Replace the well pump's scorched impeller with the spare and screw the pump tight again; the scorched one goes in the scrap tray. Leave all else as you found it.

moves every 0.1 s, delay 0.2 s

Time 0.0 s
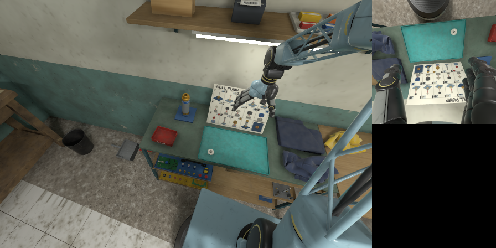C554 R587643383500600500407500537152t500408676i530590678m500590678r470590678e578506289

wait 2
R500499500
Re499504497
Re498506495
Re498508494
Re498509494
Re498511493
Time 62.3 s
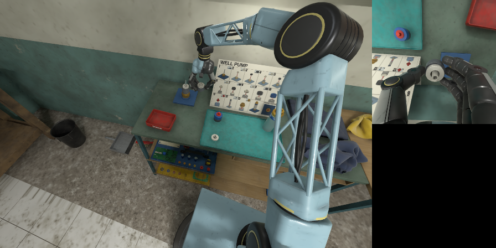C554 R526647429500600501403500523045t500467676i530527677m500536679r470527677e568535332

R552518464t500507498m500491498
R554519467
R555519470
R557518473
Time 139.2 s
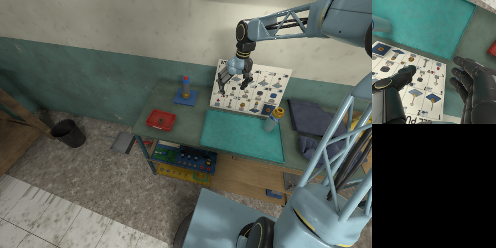C554 R566632411500600501400500494086t500444676i530553678m500554678r470553678e591518306

R565501474499492500500
R566500476499492500500
R566501476499493500500
R563502478500494500500
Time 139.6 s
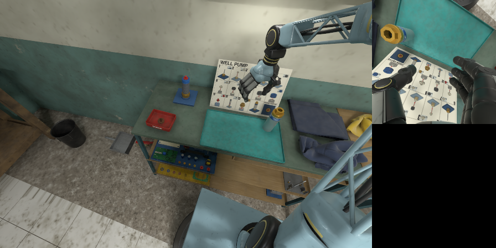C554 R592632400500600501402500482086t500444676i530553678m500554678r470553678e600515294

R557504480500496499500
R544511484499497499500
R529522490
R515525495
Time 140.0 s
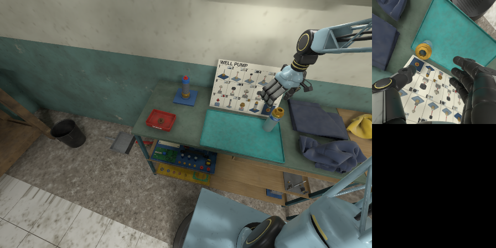C554 R618633391499600501404500473086t500444676i530553678m500554678r470553678e609514286

R505520498
R500511499
hold
hold
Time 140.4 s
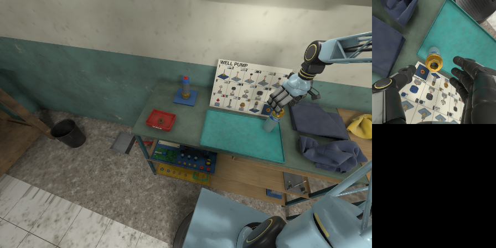C554 R626642388500600500404500472086t500444676i530553678m500554678r470553678e614517287

hold
hold
R500501500t500501500
R500508500t500504500i500496500m500496500r500496500
R500518500t500505500i500495500m500495500r500495500
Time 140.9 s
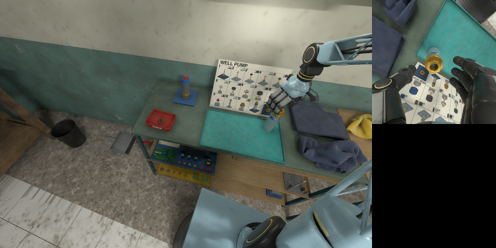C554 R626643388500600500404500472086t500444676i530553678m500554678r470553678e614517287

R500531500t500505500
R500539500t500505500i500495500m500495500r500495500
R500542500t500505500i500495500m500495500r500495500
R501539500501500500500t500505500i500495500m500495500r500495500
